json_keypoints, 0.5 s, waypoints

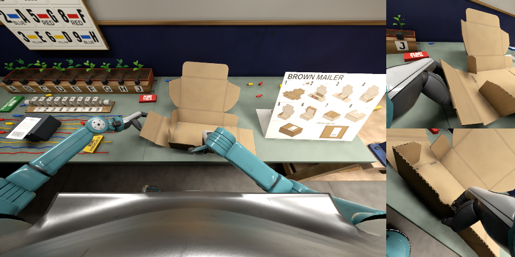R 337 -56 19, -16 4 -99, 99 0 -16, 0, tips 17 30 123, 21 42 122, 4 41 121. L 444 198 39, -12 -74 -66, -99 11 5, 51, tips 16 -14 124, 21 -80 126, 4 -80 125. Base. Head 0 57. Camera 94 0 566, 54 0 -84, 0 -100 0
{"right": {"points": [356.3, -60.7, 137.8, 327.1, -55.7, 21.1, 346.9, -55.6, 17.9], "thumb": [16.7, 30.1, 122.9], "index": [20.6, 41.9, 122.5], "middle": [4.4, 40.9, 121.2]}, "left": {"points": [458.4, 287.7, 118.2, 409.0, 202.2, 41.2, 480.0, 194.5, 37.5], "thumb": [15.7, -13.9, 124.5], "index": [20.6, -80.4, 125.6], "middle": [4.0, -80.4, 125.1]}, "base": [0.0, 0.0, 0.000], "head": [0.001, 0.999]}

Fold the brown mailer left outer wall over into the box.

{"right": {"points": [353.6, -60.4, 128.0, 323.0, -56.5, 11.6, 342.7, -56.2, 8.2], "thumb": [19.9, 65.5, 106.7], "index": [16.7, 21.1, 108.6], "middle": [5.8, 35.1, 117.6]}, "left": {"points": [486.0, 238.9, 122.0, 435.8, 153.3, 45.6, 507.1, 145.2, 41.7], "thumb": [14.7, -13.6, 124.5], "index": [20.7, -80.4, 125.7]}, "base": [0.1, 0.0, 0.000]}
